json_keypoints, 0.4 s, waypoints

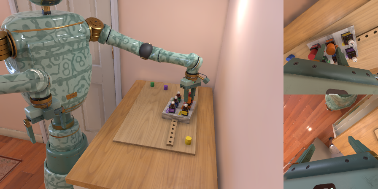R 345 -224 1028, 0 0 -100, 0 100 0, 110. L 542 465 968, 0 0 -100, -26 -97 0, 36. Base. Camera 1047 -494 1526, -59 67 -45, 75 66 0
{"right": {"points": [345.0, -223.9, 1148.0, 345.0, -288.9, 1028.0, 345.0, -158.9, 1028.1]}, "left": {"points": [542.8, 464.5, 1088.5, 535.0, 437.6, 968.5, 549.6, 491.7, 968.5]}, "base": [0.0, 0.0, 0.000]}

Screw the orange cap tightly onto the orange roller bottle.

{"right": {"points": [345.3, -223.3, 1148.0, 345.2, -288.3, 1028.0, 345.2, -158.3, 1028.0]}, "left": {"points": [542.5, 463.7, 1089.4, 558.1, 441.8, 969.2, 525.6, 487.5, 969.7]}, "base": [0.3, -0.5, -0.001]}
